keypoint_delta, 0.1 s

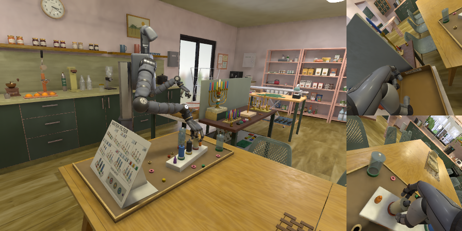R 172 483 1164, 1 100 1, 77 0 -64, 45, tips 15 17 124, 24 77 126, 6 77 125, -10 41 62, -21 39 56. L 137 343 1908, 0 100 0, -92 0 38, 28, tips 16 -17 107, 16 -77 108, 6 -44 74, -10 -41 66, -21 -39 59. Base. Camera 1361, 1 27 96, 100 -3 0

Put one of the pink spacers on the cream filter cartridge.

R500486500t500500500i500500500m500500500r500500501l500500502 L500500500504500498496500502t500500500i500501500m500500500r500500499l500500500
